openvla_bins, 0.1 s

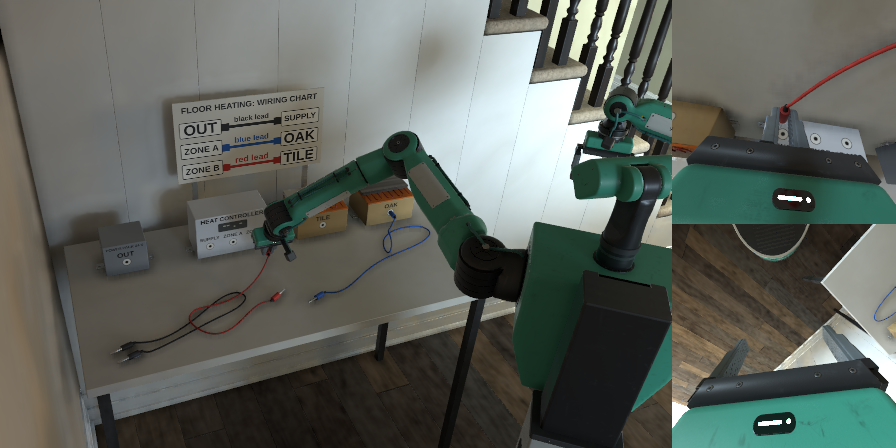R 676 -117 1733, -6 83 56, -96 -21 20, 110. L -201 76 1965, -25 45 86, -92 18 -36, 13. Base. Camera 1226, 6 -83 -56

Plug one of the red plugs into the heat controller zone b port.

128 128 128 128 128 128 255 128 128 128 128 128 128 0 128 128 128
